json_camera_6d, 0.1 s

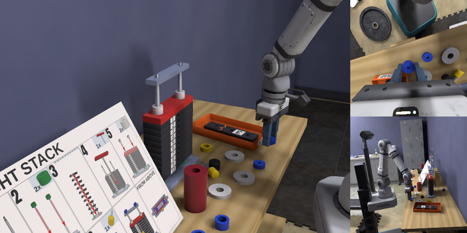R 273 66 1113, 0 92 39, -63 30 -71, 32. Camera 1378, 0 -92 -39
{"arm": {"position": [0.273, 0.066, 1.113], "rotation": [0.777, 0.247, -0.580, -0.630, 0.305, -0.714], "gripper": 0.032}}

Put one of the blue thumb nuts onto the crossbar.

{"arm": {"position": [0.250, 0.027, 1.083], "rotation": [0.832, 0.213, -0.513, -0.555, 0.327, -0.765], "gripper": 0.000}}
